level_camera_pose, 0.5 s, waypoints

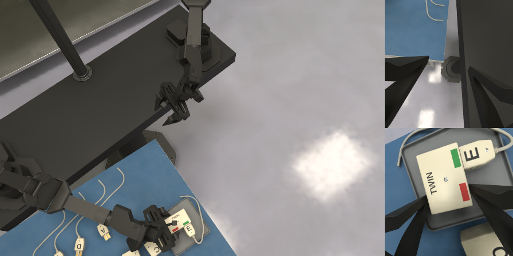R -99 1111 129, 36 91 20, 49 -1 -87, 65. L -135 970 489, -56 78 -26, -45 -3 89, 66. Camera 1127, -2 91 41, 100 2 0
R475778282536591520549499413065 L466743372444578474455497589066

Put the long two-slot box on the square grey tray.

R466761282536591519549499413065
